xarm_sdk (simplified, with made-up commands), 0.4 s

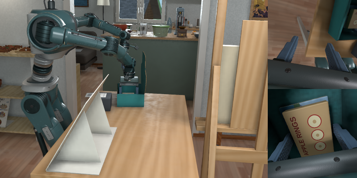R 449 89 29, -1 0 -100, -100 -3 1, 87. L 416 328 163, -3 -25 -97, -12 -96 26, 60. Base. Camera 414 -1687 590, 4 96 -28, 100 -3 2
right.set_servo_cartesian([448.9, 88.8, 29.0, 179.5, -0.1, -88.2])
right.set_gripper_position(670)
left.set_servo_cartesian([416.2, 327.9, 163.4, 165.1, -0.2, -7.1])
left.set_gripper_position(466)
base.move(0.0, 0.0, 0.0)

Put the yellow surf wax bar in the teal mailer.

right.set_servo_cartesian([448.8, 88.9, 71.0, 179.5, -0.1, -88.2])
